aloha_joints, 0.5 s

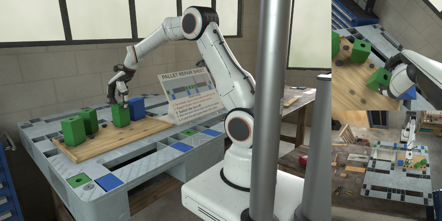R joints 1 26 82 1 41 -29, 783 34 1111, 0 0 -100, 99 17 0, 55, tips 22 26 176, 34 103 178, 9 103 177, -14 57 92, -30 56 83. Torso joints 573. Base. Camera -249 589 1396, 73 -62 -28, -66 -75 -6
[0.018, 0.455, 1.434, 0.012, 0.722, -0.502, 0.40, 0.022, 0.026, 0.176, 0.034, 0.103, 0.178, 0.009, 0.103, 0.177, -0.014, 0.057, 0.092, -0.030, 0.056, 0.083, 0.573, 0.000, 0.000, 0.000]

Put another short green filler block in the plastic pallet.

[0.090, 0.335, 1.504, 0.178, 0.867, -0.915, 0.29, 0.024, 0.058, 0.169, 0.032, 0.086, 0.175, 0.008, 0.086, 0.173, -0.014, 0.058, 0.084, -0.030, 0.058, 0.076, 0.573, 0.000, 0.000, 0.000]
